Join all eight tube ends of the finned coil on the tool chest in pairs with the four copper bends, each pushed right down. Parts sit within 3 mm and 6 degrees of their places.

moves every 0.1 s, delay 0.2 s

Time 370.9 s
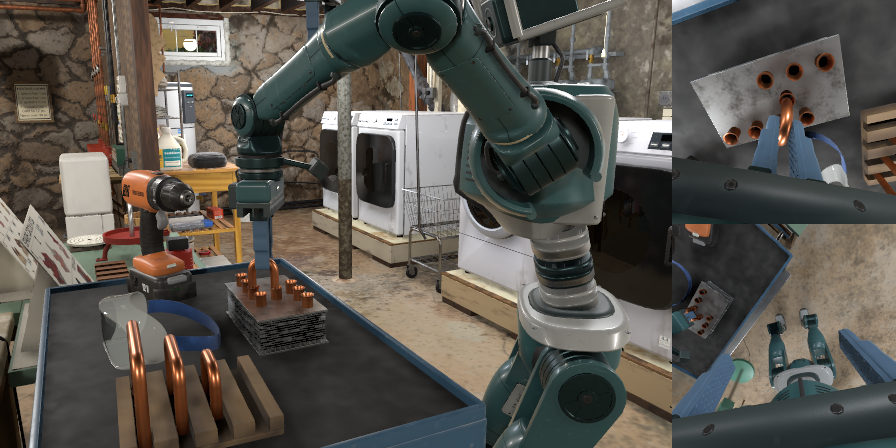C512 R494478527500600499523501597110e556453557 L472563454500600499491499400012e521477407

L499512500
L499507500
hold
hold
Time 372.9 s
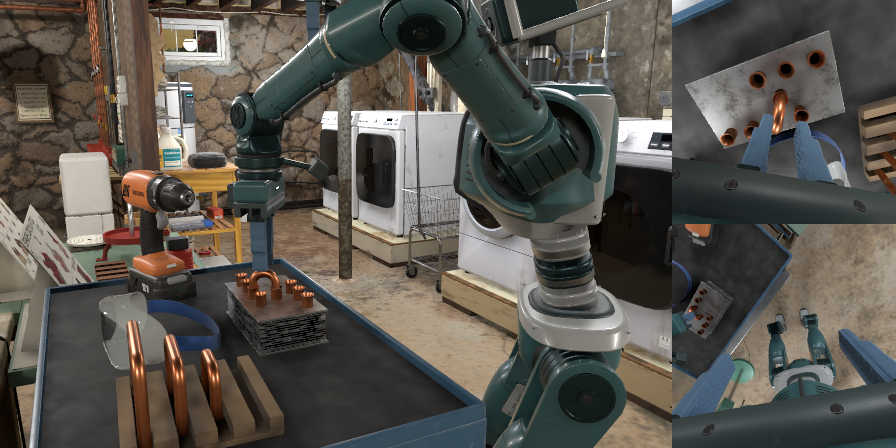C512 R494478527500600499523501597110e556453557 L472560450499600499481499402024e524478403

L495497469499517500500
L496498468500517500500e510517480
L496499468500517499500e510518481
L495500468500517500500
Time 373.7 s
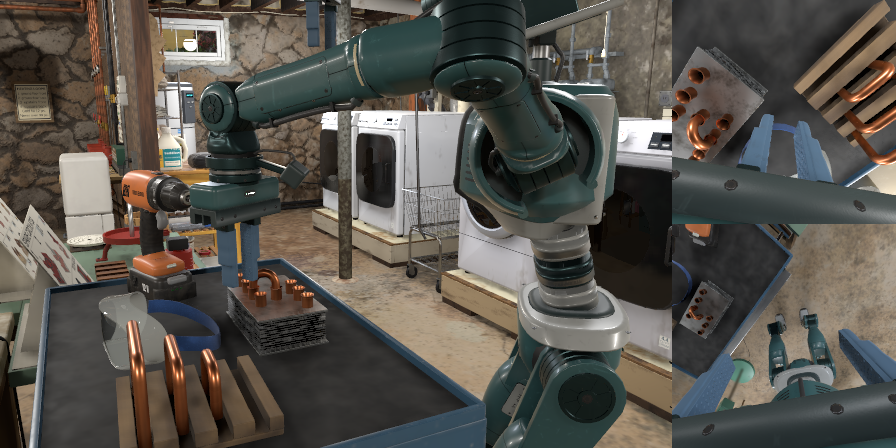C512 R494478527500600499523501597110e557453557 L467559422499600500435500424024e533491387

L495502468500517500500
L495503468500517500500
L495504469500517500500
L496505470500517500500
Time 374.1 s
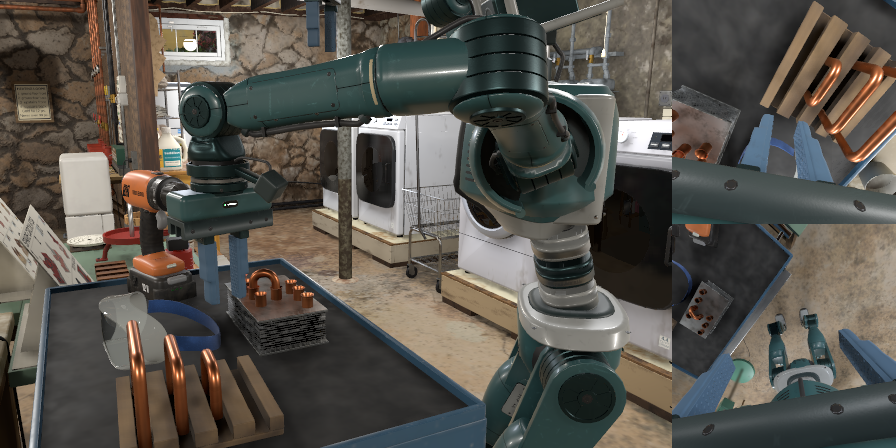C512 R494478527500600499523501597110e557453557 L465560408500600501417500444024e537497383

L497509477499514501500
L497511485499510501500
L498507493500505500500
hold
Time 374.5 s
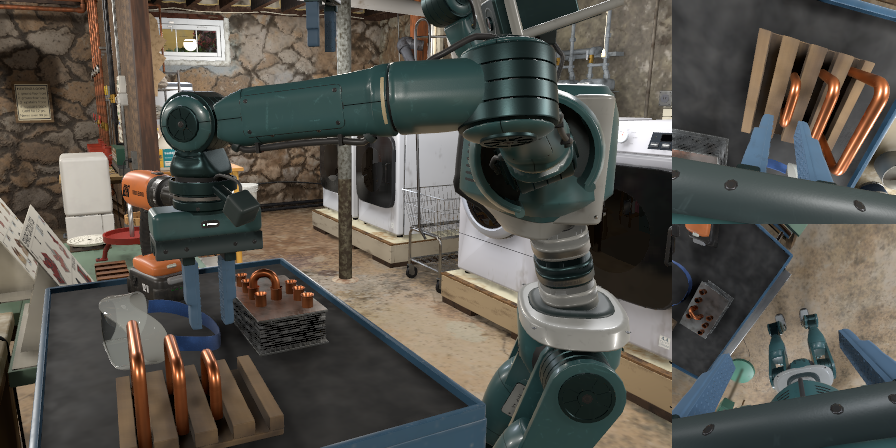C512 R494478527500600499523501597110e557453557 L464563397499600500407499462024e538501382

hold
hold
L500505500
L500510499499500500500
L500516499
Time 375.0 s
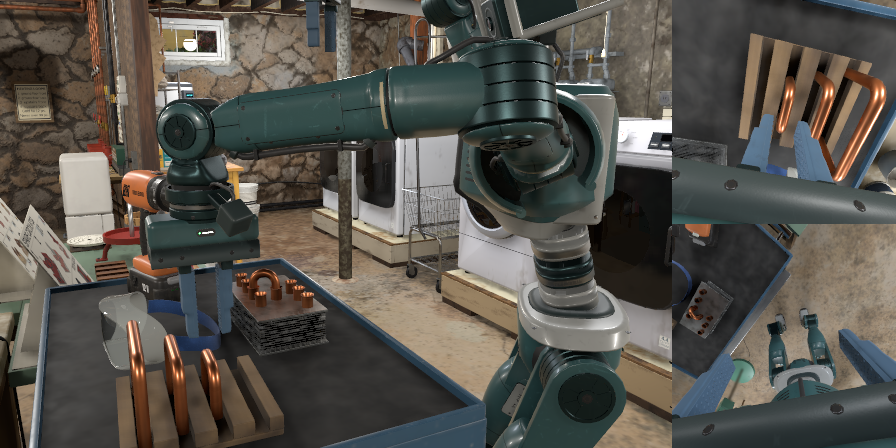C512 R494478527500600499523501597110e557453557 L464564397500600500407500463024e537501382

L499519500
L500518500
L500512500
L500506500
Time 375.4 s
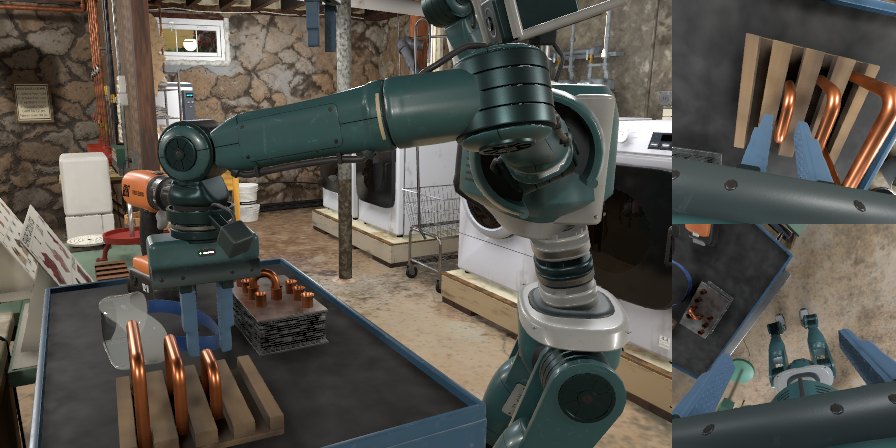C512 R494478527500600499523501597110e557453557 L464571397500600500407500463024e536502382

hold
hold
L500500500499500500476
hold
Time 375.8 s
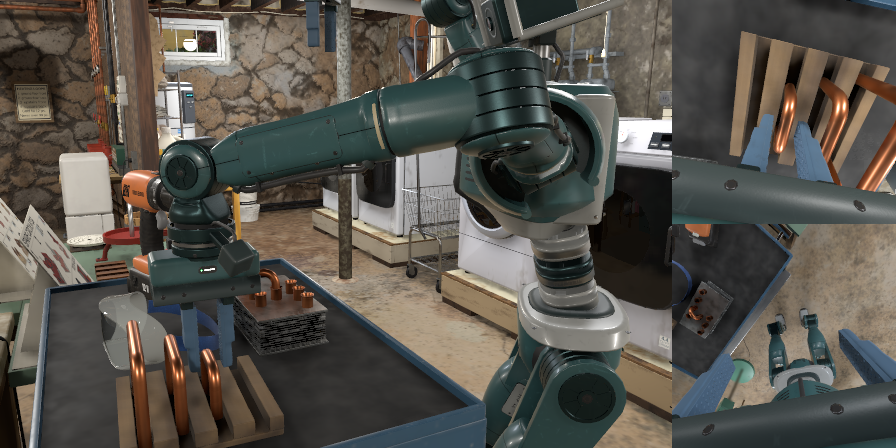C512 R494478527500600499523501597110e557453557 L464574397500600500407500463024e536503382

hold
hold
hold
hold
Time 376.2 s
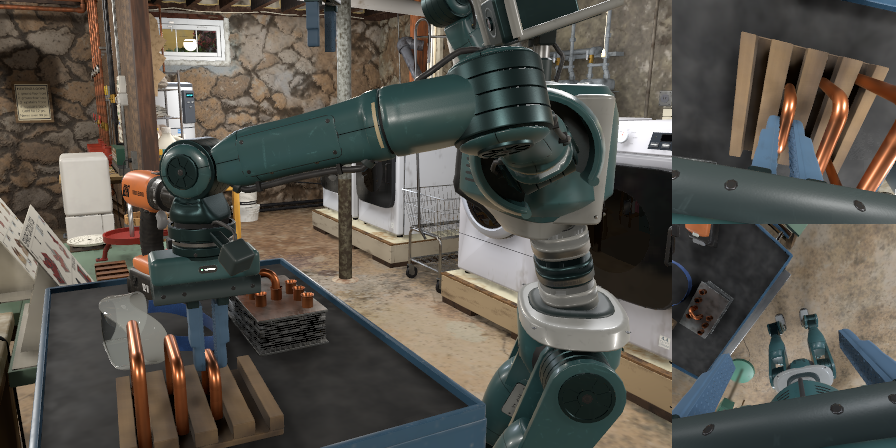C512 R494478527500600499523501597110e557453557 L464573397500600499407499464011e536502382

L500491500
L500481500500501500500
L500475501500507500500
L501475503500513500500
L502475507500516500500
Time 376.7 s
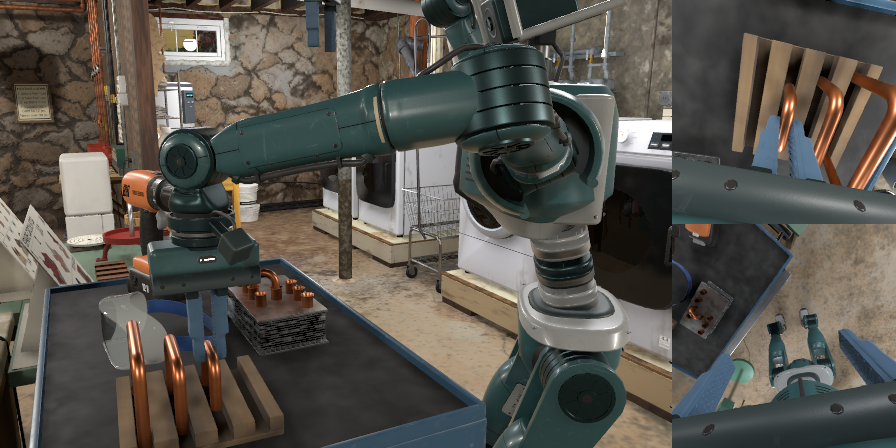C512 R494478527500600499523501597110e557453557 L464568397500600499406499465011e537501382

L503477512500517500500e502497500
L504480516500518500500
L505484519500518499500
L506487521500518499500
